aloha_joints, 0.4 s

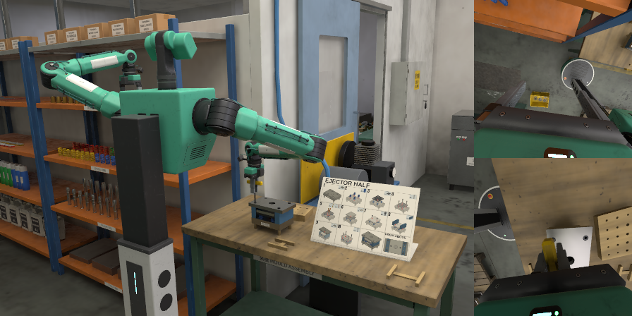R joints 64 32 -88 106 -115 82 -17, 501 -86 197, 1 4 -100, 100 2 1, 15. L joints 42 122 -18 120 125 -100 17, 301 505 642, 0 0 -100, 0 -100 0, 110. Torso joints 866. Base. Camera -1069 -1122 773, 79 57 -22, 58 -82 -4
[0.726, 2.138, -0.313, 2.098, 2.186, -1.746, 0.290, 1.00, 1.110, 0.563, -1.542, 1.852, -2.005, 1.426, -0.289, 0.14, 0.866, 0.000, 0.000, 0.000]

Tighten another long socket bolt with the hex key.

[0.725, 2.138, -0.313, 2.098, 2.185, -1.746, 0.290, 1.00, 1.003, 0.550, -1.416, 1.856, -2.103, 1.525, 0.614, 0.00, 0.866, 0.000, 0.000, 0.000]
